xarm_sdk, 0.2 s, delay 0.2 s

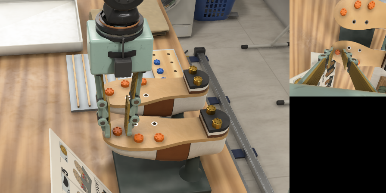R 701 47 1051, 0 0 -100, -100 0 0, 33. Base. Camera 818 810 1737, -17 -77 -62, -98 18 5
arm.set_servo_cartesian([701.4, 46.7, 1050.5, -179.9, 0.1, -90.2])
arm.set_gripper_position(160)
base.move(0.0, 0.0, 0.0)

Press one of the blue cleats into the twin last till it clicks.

arm.set_servo_cartesian([696.5, 35.4, 1078.5, -179.9, 0.1, -90.3])
base.move(0.0, 0.1, 0.0)
